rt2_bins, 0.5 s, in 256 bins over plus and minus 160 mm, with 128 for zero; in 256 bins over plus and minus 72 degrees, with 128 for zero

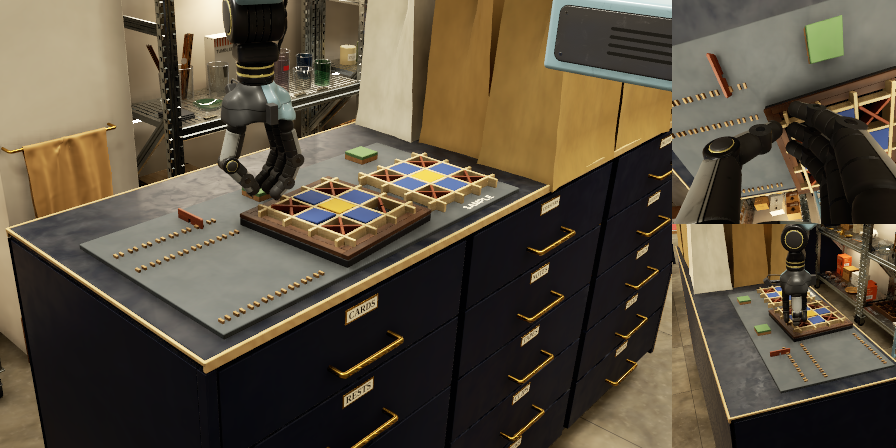R 685 158 86, -1 -1 -100, -34 -94 1, 5, tips 0 -14 173, 30 14 177, 0 14 177, -30 15 177. Base. Camera -177 997 574, 58 -70 -42, -76 -65 2

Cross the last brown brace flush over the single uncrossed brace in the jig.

0 189 187 119 123 129 153 234 128 129 128 128 127 128 128 128 128 128 127 128 128 128 128
